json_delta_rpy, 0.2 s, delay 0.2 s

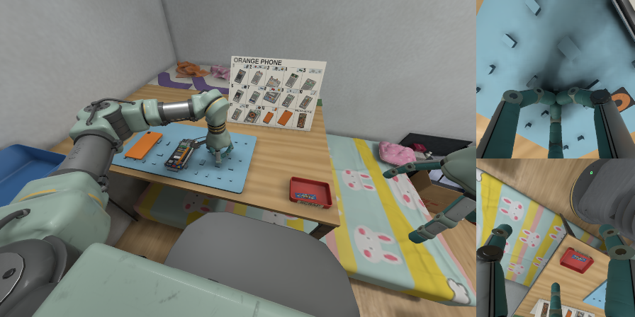R 334 -308 197, 0 0 -100, 0 100 0, 142, tips 0 -82 147, 71 41 147, -71 41 147. L 500 202 12, 0 0 -100, 26 96 0, 2, tips 0 10 132, 7 -4 132, -8 -4 132. Base. Camera 101 19 501, 64 17 -75, 26 -97 0

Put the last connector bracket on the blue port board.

{"left": {"position": {"x": -2.2, "y": 3.9, "z": 8.3}, "rotation": {"roll": 0.0, "pitch": 0.1, "yaw": -1.5}, "grip": 0.00}}
